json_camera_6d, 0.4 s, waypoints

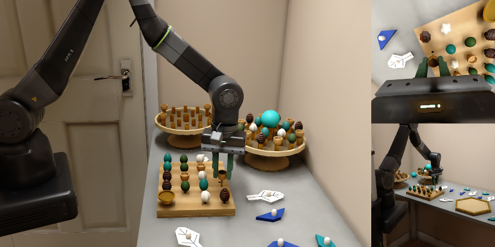R 99 134 917, 1 92 39, -97 -8 21, 24. Base. Camera 559, -1 -92 -39
{"arm": {"position": [0.099, 0.134, 0.917], "rotation": [-0.231, 0.379, -0.896, -0.973, -0.085, 0.215], "gripper": 0.024}, "base": [0.000, 0.000, 0.000]}

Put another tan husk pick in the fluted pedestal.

{"arm": {"position": [0.095, 0.054, 0.952], "rotation": [-0.232, 0.376, -0.897, -0.973, -0.079, 0.218], "gripper": 0.021}, "base": [0.000, 0.000, 0.000]}
